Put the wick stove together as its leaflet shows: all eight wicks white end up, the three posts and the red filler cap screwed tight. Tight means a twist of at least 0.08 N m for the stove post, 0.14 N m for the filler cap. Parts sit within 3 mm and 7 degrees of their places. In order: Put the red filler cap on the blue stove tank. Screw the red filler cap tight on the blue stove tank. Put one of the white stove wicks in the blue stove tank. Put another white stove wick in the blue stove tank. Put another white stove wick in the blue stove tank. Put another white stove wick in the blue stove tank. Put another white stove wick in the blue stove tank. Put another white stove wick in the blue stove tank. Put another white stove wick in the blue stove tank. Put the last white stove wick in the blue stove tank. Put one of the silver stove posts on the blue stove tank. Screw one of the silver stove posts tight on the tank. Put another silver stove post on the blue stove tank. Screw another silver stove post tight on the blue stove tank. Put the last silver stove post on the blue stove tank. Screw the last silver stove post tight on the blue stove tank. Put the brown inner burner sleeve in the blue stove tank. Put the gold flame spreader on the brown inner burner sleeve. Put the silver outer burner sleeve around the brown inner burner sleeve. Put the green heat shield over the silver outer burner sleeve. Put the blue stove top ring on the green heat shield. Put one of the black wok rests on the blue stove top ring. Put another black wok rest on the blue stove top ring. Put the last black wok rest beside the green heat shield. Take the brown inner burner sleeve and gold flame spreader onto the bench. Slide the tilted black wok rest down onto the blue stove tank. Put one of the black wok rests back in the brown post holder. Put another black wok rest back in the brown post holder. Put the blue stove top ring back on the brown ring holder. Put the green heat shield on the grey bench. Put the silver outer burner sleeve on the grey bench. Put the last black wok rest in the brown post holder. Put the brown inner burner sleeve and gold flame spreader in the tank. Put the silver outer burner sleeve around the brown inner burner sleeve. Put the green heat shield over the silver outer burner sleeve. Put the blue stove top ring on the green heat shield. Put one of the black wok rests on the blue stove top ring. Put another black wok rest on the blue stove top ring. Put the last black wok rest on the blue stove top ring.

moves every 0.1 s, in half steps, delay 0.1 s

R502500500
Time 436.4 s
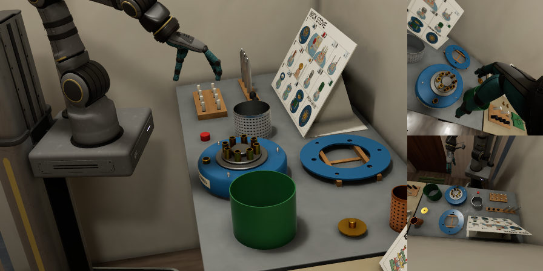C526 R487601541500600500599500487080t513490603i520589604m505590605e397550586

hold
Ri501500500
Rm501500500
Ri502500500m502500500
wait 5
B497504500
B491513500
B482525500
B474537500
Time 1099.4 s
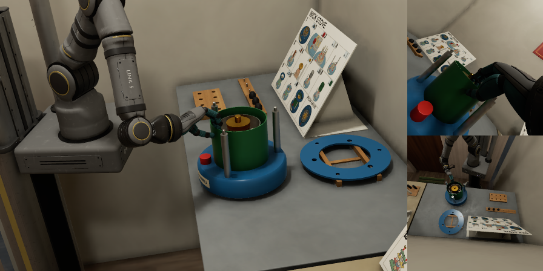C526 R494636537555576534564435541012t512528604i521554605m506552605e440552548

Ri500497500
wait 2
R500492500
R500484500t500497500i500503500m500503500
R500470500t500496500i500504500m500504500
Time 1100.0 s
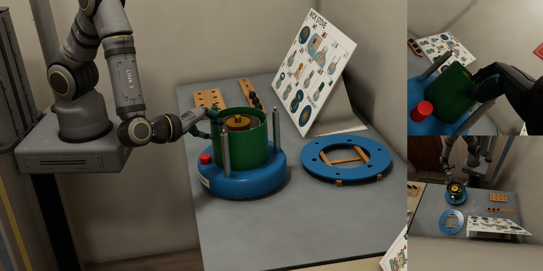C526 R494636537555576534564435541013t512526604i520552605m506553605e439552548

R502462500498500502500
R504456501495500507500
R509454504492500512500
R511456506491500516500
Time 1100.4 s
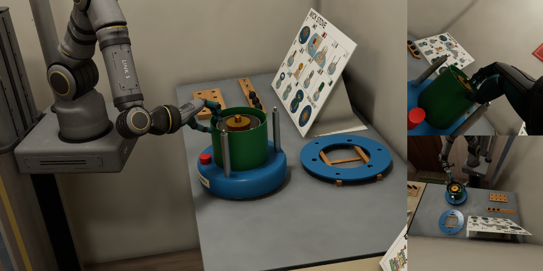C526 R494630537554577533565437541021t512522604i520556605m506556605e435548552

R514458507489500518500
R516458509488498523500
R516456509486498523500
R516458509484500524500
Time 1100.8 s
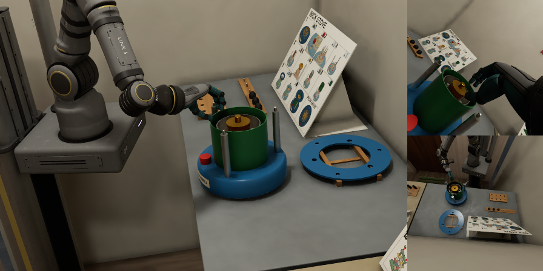C526 R496623538545585529572447545021t512522604i520556605m506557605e427543558

R516460507486500521500
R514464507487500519500
R513470505491500516500
R509478504492500512500
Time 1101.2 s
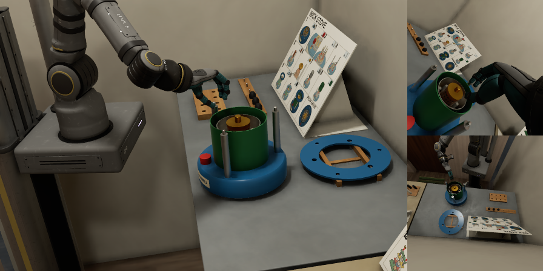C526 R498616540533592521578461550021t512522604i520556605m506557605e420540562

R507484503494500509500
R504490501
R504494501499500504500
hold
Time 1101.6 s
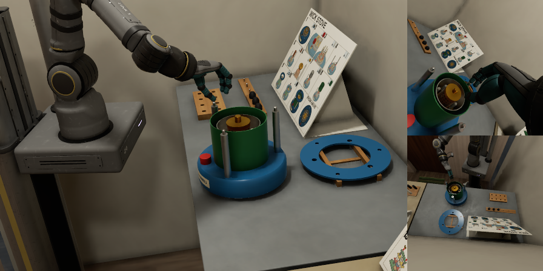C526 R499613540527595517580468551021t512522604i520556605m506557605e417540564

hold
hold
hold
B508498500
B521495500
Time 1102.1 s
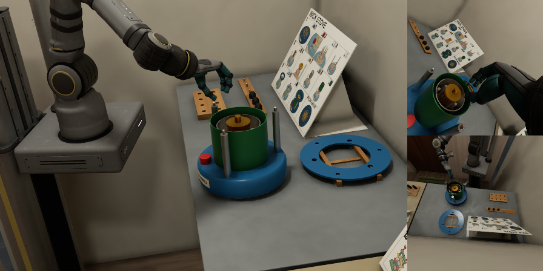C526 R499612540526595517580469551021t512522604i520556605m506557605e417540564

B537490500
B549487500
B557485501
B559485501
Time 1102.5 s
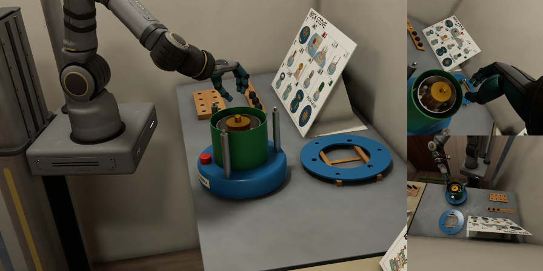C526 R511612536526595517580469551021t512522604i520556605m506557605e430540559

B556486500
B549487500
R498498500 B538490500
B523494500
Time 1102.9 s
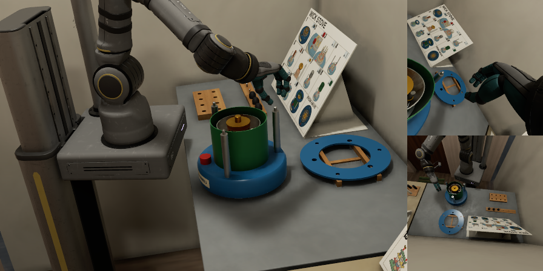C526 R533612527526595517580469551021t512522604i520556605m506557605e451540550

hold
hold
hold
hold
